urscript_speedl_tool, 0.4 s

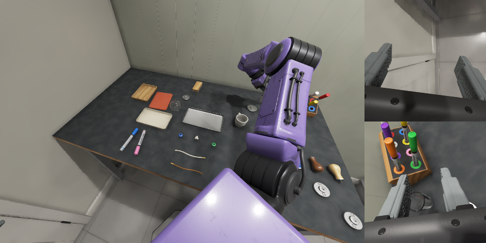R 478 440 589, 78 59 -22, -50 37 -79, 46. L -522 418 37, -15 84 53, 77 43 -47, 94. Base. Head -40 50. Camera 1413, 0 77 64, 100 0 0

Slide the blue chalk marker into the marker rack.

speedl(in_tool([-0.097, 0.200, -0.139, -0.30, -0.27, -0.84]), a=5) # right
rq_move(131) # right
speedl(in_tool([0.000, 0.000, 0.000, 0.00, 0.00, 0.00]), a=5) # left
rq_move(0) # left
set_base([0.000, 0.000, 0.000])
set_head([0.00, 0.00])
